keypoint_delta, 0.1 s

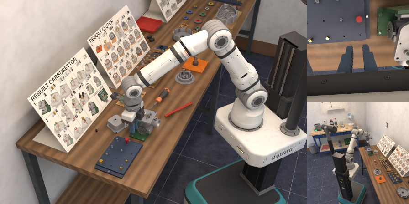R -79 1135 1133, 0 100 1, 41 -1 91, 17. Base. Camera 2119, 0 66 75, 100 0 0

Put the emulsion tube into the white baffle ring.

R482519456500500498500501498 B500500500
